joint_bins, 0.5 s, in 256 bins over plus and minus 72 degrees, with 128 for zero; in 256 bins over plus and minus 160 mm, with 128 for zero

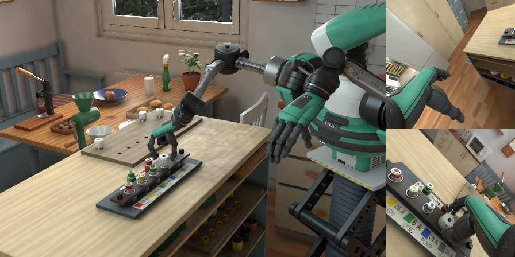R joints 123 69 -125 113 -122 81 -82, 501 -369 80, -1 0 -100, 64 -77 -1, 43, tips 16 18 124, 24 76 126, 6 76 125, -10 40 66, -21 39 60. L joints 108 58 -68 122 79 -97 60, 443 170 298, 0 0 -100, -100 0 0, 96, tips 15 12 123, 21 -106 124, 4 -106 125, -13 -107 122, -28 -104 102. Torso joints 263. Base. Camera 1123 884 747, -47 -80 -38, -86 52 -2

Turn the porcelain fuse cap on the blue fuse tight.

128 148 130 130 134 92 59 116 128 128 128 128 128 128 128 128 128 128 128 128 128 128 128 128 128 128 128 128 128 128 255 128 128 128 128 128 128 128 128 128 128 128 128 128 128 128 128 128 128 128
